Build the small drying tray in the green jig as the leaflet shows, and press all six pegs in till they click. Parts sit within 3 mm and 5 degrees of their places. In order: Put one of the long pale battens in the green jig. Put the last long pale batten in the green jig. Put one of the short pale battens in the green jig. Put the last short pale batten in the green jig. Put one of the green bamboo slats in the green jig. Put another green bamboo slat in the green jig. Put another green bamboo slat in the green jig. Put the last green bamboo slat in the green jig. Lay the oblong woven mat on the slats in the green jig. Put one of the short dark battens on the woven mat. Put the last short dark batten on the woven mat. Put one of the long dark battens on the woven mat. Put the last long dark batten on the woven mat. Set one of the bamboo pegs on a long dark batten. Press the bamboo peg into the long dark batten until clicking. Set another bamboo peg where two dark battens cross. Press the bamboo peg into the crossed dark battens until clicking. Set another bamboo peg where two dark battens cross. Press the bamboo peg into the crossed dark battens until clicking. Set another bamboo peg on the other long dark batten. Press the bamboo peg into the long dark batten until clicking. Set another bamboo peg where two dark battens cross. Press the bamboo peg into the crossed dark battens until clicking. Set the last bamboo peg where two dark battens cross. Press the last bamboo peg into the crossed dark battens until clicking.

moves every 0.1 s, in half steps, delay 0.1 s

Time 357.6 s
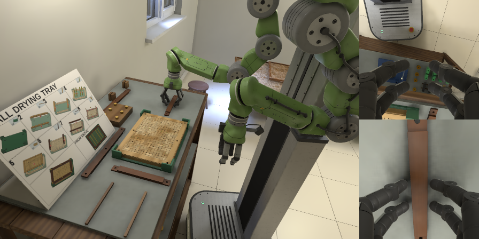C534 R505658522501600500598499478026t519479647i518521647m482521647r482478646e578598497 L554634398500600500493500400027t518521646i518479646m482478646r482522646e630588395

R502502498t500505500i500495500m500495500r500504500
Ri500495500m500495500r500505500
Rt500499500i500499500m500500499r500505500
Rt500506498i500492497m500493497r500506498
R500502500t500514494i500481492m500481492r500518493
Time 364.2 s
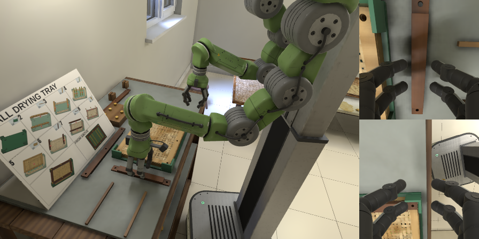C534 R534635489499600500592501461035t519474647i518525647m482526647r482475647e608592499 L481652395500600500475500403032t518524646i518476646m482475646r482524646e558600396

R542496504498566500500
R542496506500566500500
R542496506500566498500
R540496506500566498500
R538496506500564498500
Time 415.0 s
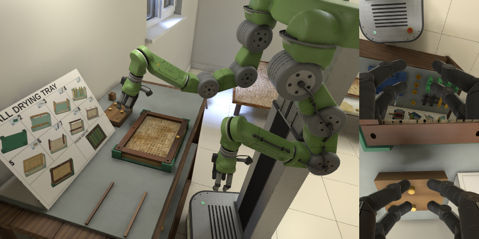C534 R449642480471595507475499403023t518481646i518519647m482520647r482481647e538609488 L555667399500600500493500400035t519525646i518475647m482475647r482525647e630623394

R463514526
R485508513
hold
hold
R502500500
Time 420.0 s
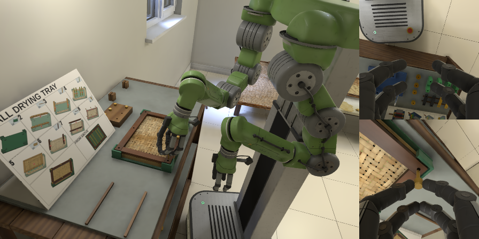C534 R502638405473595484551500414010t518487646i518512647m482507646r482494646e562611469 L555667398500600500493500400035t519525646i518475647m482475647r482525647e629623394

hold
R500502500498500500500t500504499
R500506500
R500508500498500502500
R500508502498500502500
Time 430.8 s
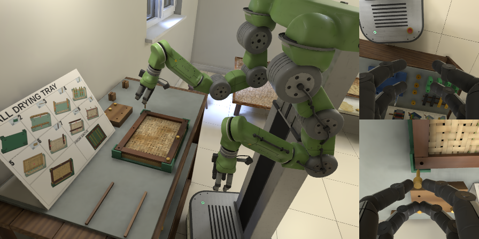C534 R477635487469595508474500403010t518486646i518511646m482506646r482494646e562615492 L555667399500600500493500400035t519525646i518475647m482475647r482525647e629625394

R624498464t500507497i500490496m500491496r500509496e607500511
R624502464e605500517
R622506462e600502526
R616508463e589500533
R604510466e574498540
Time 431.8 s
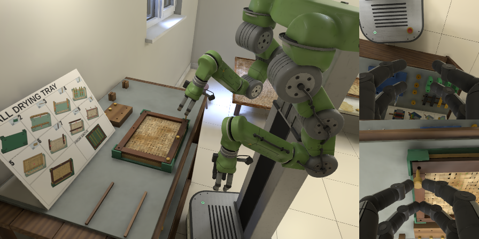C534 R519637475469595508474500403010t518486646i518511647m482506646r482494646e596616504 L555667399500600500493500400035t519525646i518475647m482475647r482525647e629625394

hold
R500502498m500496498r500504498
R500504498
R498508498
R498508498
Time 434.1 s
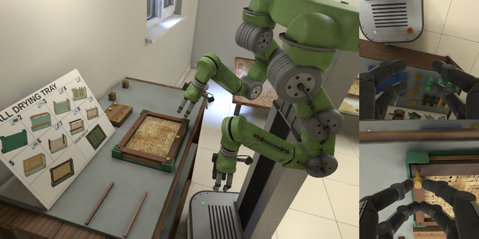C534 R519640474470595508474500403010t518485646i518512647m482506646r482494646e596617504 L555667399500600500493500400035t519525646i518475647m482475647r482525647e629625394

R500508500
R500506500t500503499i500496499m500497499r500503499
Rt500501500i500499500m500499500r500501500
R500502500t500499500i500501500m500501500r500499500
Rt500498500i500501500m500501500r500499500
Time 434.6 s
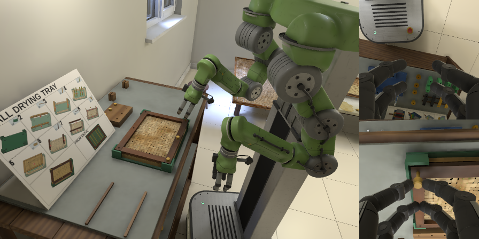C534 R519641474470595508474500403011t518485647i518512647m482507646r482493646e596618504 L555667399500600500493500400035t519525646i518475647m482475647r482525647e629625394

Rt500498500i500502500m500502500r500498500
Rt500497500i500503500m500503500r500497500
Rt500495500i500506500m500507500r500493500
Rt500497500m500510500r500490500
Rt500499500
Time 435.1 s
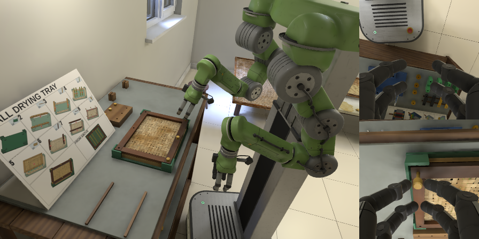C534 R519642474470595508474500403020t518480647i518517647m482512646r482489646e596618504 L555667399500600500493500400035t519525646i518475647m482475647r482525647e629625394

Rt500501500
hold
Rt500501500
Rr500499500
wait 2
R500492504496498500500
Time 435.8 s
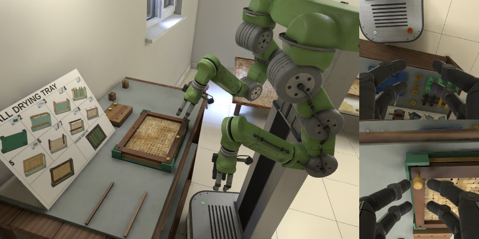C534 R519642474470595508474500403022t518481647i518519647m482519646r482481646e596618504 L555667399500600500493500400035t519525646i518475647m482475647r482525647e629625394

R501484510492496501500
R502484518486494503500
R506488523480494504500
R506496523477494506500
R504504520481494506500
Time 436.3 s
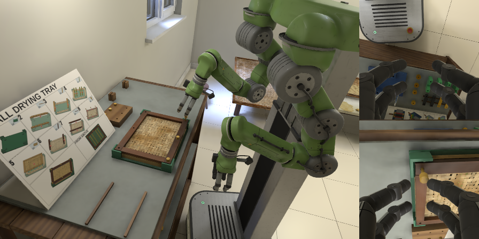C534 R519639478467594493479486403022t518481647i518519647m482519646r482481646e602620502 L555667399500600500493500400035t519525646i518475647m482475647r482525647e629625394

R501510512488496503500
R500514504
R500518500
R500524500500500500500
R500528500
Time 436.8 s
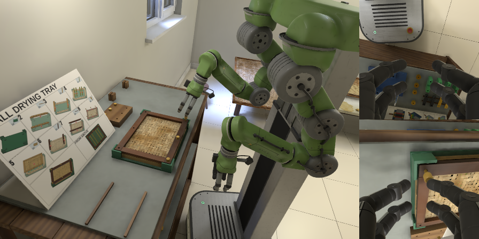C534 R520642479466593487481479404022t518481647i518519646m482519646r482481646e606623500 L555667399500600500493500400035t519525646i518475647m482475647r482525647e629625394

R500532500
R498534500
R496532500
R496530500
R496532502
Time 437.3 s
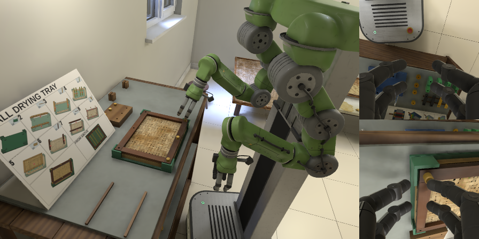C534 R519645479465593485482478404021t518481647i518518644m482519646r482481646e607624500 L555667398499600500493500400035t519525646i518475647m482475647r482525647e629625394

Ri500501504
Ri500502505
R500520504i500502506
R501508506i500502507
R502494504i500503506
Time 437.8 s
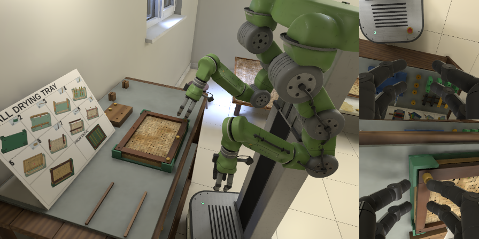C534 R520645479466593485481478404021t518481647i518518646m482519646r482481646e607624500 L555667398499600500493500400035t519525646i518475647m482475647r482525647e629625394

R502482502i500503505
R500478500
R498478500i500499499
Ri500498497
R500496500
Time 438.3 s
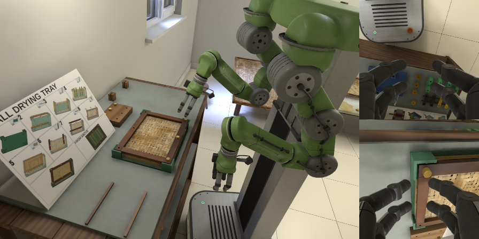C534 R520641479466593487481480404023t518481647i518520649m482519646r482481646e605623500 L555667399500600500493500400035t519525646i518475647m482475647r482525647e629625394

Ri500499498
Ri500500499
R498500500m500501500
R488500501502498500500
R472500501502494500500
R448500501504486500500
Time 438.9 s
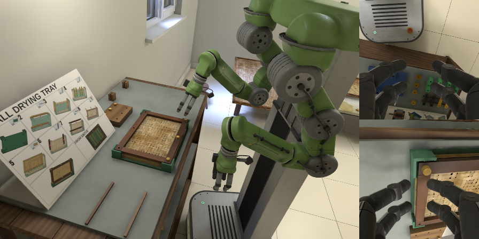C534 R517641480466593487483481403022t518481647i518519647m482519646r482481646e602623499 L555667399500600500493500400035t519525646i518475647m482475647r482525647e629625394

R428500501504476498500
R415500502506464499500
R407500501508458499500
R400502500510454501500
R392500499508450501500
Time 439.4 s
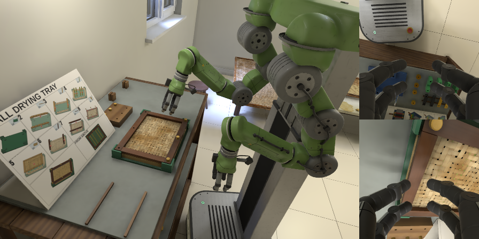C534 R495641479472595483514487402022t518481647i518519647m482519646r482481646e579621495 L555667399500600500493500400035t519525646i518475647m482475647r482525647e629625394

R388500497508446503500
R388502497508446503500
R390502495506446505500
R390502495506448505500
R396502492505450507500
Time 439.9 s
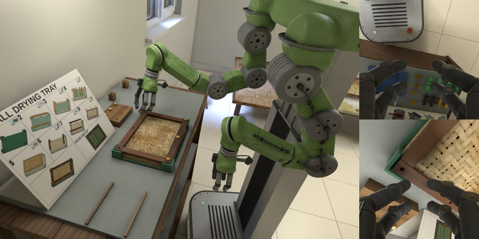C534 R467642478481596478558492419022t518481647i518519647m482519646r482481646e549613494 L555667399500600500493500400035t519525646i518475647m482475647r482525647e629625394

R404502490503452506500
R417502490501456506500
R427502489501460506500
R435502489501462506500
R439502488501464506500
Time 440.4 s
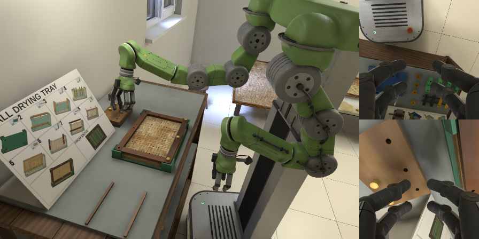C534 R445642474488596473585496447022t518481647i518519647m482519646r482481646e527602494 L555667399500600500493500400035t519525646i518475647m482475647r482525647e629625394

R441502488501466506500
R443504486499466506500
R447504487499470506500
R453504487499478506500
R467502491500486504500
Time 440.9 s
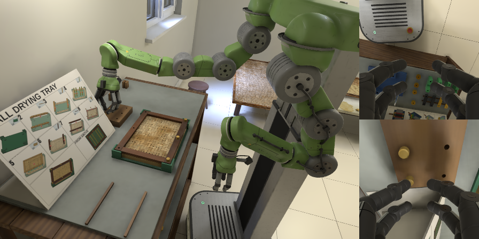C534 R431643471493595470596499472022t518481647i518519647m482519646r482481646e512590493 L555667399500600500493500400035t519525646i518475647m482475647r482525647e629625394

R482500494
hold
hold
hold
R504510500500500502500
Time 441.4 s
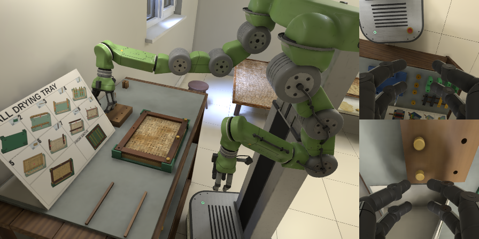C534 R428644470493595470597499475022t518481647i518519647m482519646r482481646e510588493 L555667399500600500493500400035t519525646i518475647m482475647r482525647e629625394

R504520498
R504524498
R502520500t500503500i500497500m500498500r500502500
R502514500t500505500i500495500m500495500r500504500
Rt500505500i500495500r500504500
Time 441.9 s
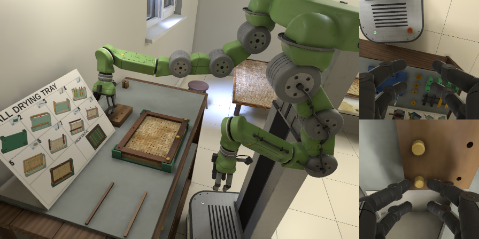C534 R429648470492595470597500475018t518483647i518518647m482518646r482482646e511591492 L555667399500600500493500400035t519525646i518475647m482475647r482525647e629625394

Rt500505500i500495500m500495500r500505500
Rt500505500i500495500m500495500r500505500
Rt500505500i500495500m500495500
Rt500500499i500499500m500495500r500505500
Rt500499499m500495500r500505500
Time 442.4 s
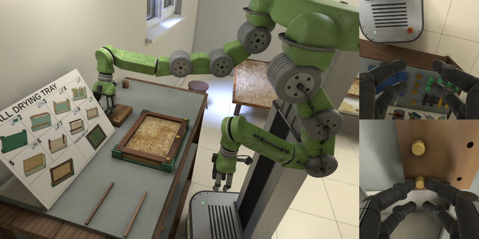C534 R429648470492595470597500475011t518488647i518515647m482511647r482489646e511590492 L555667399500600500493500400035t519525646i518475647m482475647r482525647e629625394

Rm500495500r500505500
Rm500495500r500505500
Rt500501499i500497499m500499499r500501499
Rt500505498i500492497m500494497r500506497
R502500502t500507497i500489496m500491495r500509495
R502492502t500507498
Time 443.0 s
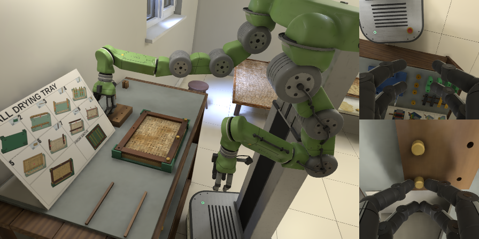C534 R429648470492595470597500475011t518487646i518514646m482506646r482493646e511591492 L555667399500600500493500400035t519525646i518475647m482475647r482525647e629625394

R502482500
R502472500t500504499i500494498m500495498r500505498
R504468500t500503499i500496499m500498499r500502499
R502468500e500484500
R502472502500502500500r500503499e498482500
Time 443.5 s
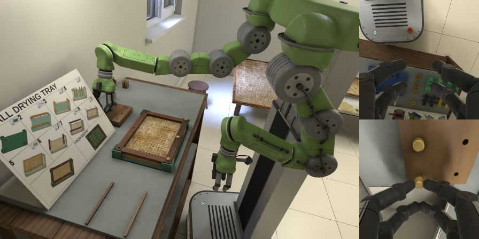C534 R429643470492595470597500475010t518487646i518514646m482506646r482493646e511589493 L555667399500600500493500400035t519525646i518475647m482475647r482525647e629625394

R497474510502512498500m500497499e498486502
R494478520506524497500e500492502
R496480524508540497500e504500498
R500480522509552495500e511506495
R511482513508558497500e519516490
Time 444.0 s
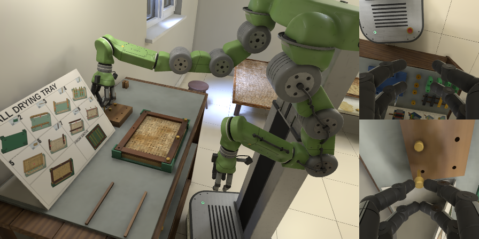C534 R427637474488596476589500455011t518487646i518514647m482507646r482493646e512588492 L555667399500600500493500400035t519525646i518475647m482475647r482525647e629625394

R520484504508558499500i500494498m500496498r500504498e526524484
R535488489506560499500t500504499i500493498m500495498r500505498e536530480 Le498502500
R547490477506560499500t500505498i500492497m500494497r500506497
R556492467504560500500t500506498i500491497m500493497r500507497
R562496460502560502500t500507497i500491496m500492496r500508496
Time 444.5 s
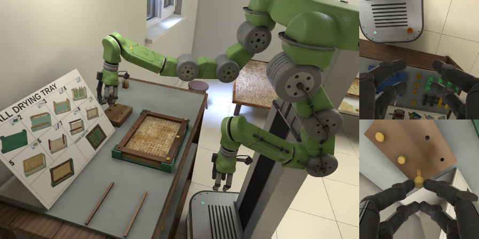C534 R435634473480598491553503415010t518487646i518513646m482506646r482494645e522596487 L555667399500600500493500400035t519525646i518475647m482475647r482525647e629625394

R567500454502558504500
R569502451499556506500i500490496
R567504450497556506500m500492497r500508497
R565506452497556508500
R561510456497554508500
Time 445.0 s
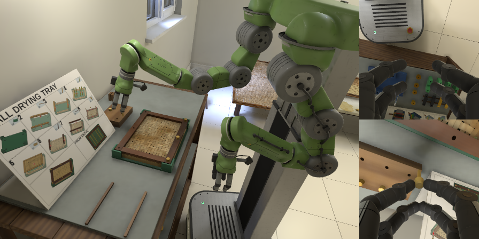C534 R451634462473596502504503400010t518488646i518513646m482506645r482494645e537606481 L555667398500600500493500400035t519525646i518475647m482475647r482525647e629625394

R556512459495546508500
R545514468496530504500
R532514477498516502500
R517508490t500506498i500492497m500493497r500506497
R506502497t500503499i500495499m500496499r500503499
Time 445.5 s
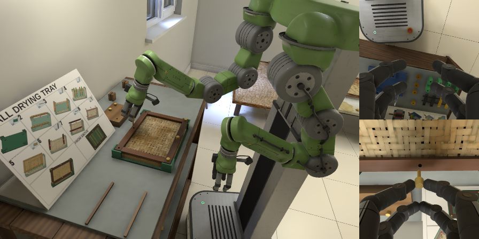C534 R463638454469595508474500403010t518488646i518513646m482506646r482494646e545612478 L555667398500600500493500400035t519525646i518475647m482475647r482525647e629625394

Rm500497499
hold
hold
R500502502
R500506502
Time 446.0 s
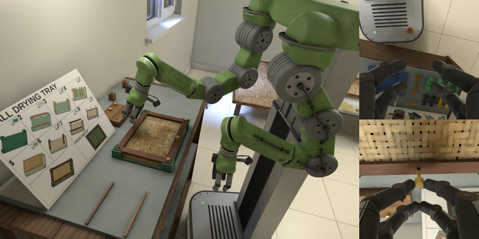C534 R463638453470595508474500403010t518488646i518514647m482506646r482493646e545612478 L555667398500600500493500400035t519525646i518475647m482475647r482525647e629625394

R500508502
R500506502
hold
R502500500
hold
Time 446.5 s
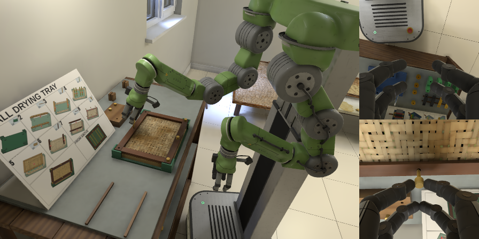C534 R462639453470595508474500403010t518488646i518514647m482506646r482493646e545612478 L555667398500600500493500400035t519525646i518475647m482475647r482525647e629625394

hold
R502502502
R502504500
R502506500
R502508500
R502508500
R502506500t500503499i500496499m500497499r500503499
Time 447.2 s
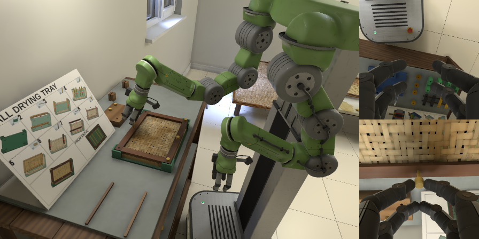C534 R463641453470595508474500403010t518488646i518514647m482506646r482493646e545613478 L555667398500600500493500400035t519525646i518475647m482475647r482525647e629625394

Rt500501500i500499500m500499500r500501500
Rt500499500i500501500m500501500r500499500
R502500502t500498500i500501500m500501500r500499500
Rt500498500i500502500m500502500r500498500
Rt500497500i500503500m500503500r500497500
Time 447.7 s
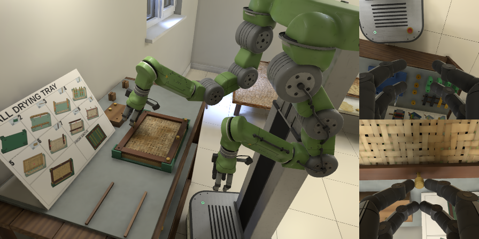C534 R463642453470595508474500403013t518486647i518515647m482508646r482492646e545614478 L555667398500600500493500400035t519525646i518475647m482475647r482525647e629625394

Rt500495500i500506500m500508500r500492500
Ri500504500m500510500r500490500
Ri500501499
hold
hold
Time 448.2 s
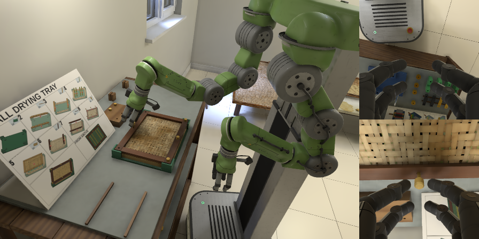C534 R463642453470595508474500403023t518481647i518519647m482517646r482482646e545614478 L555667398500600500493500400035t519525646i518475647m482475647r482525647e629625394

Rm500501500
Rm500501500
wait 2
R502490504496498502500
R501482508490496501500
R504482517484494502500
R506488525480494504500
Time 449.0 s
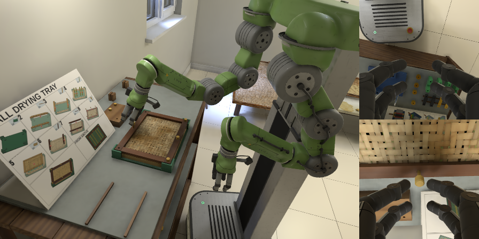C534 R462640454469595503476496403022t518481647i518519646m482519646r482481646e546614480 L555667398500600500493500400035t519525646i518475647m482475647r482525647e629625394

R507496527479494506500
R506504523481494506500
R505510513487496505500
R502512504494498501500
R502518502
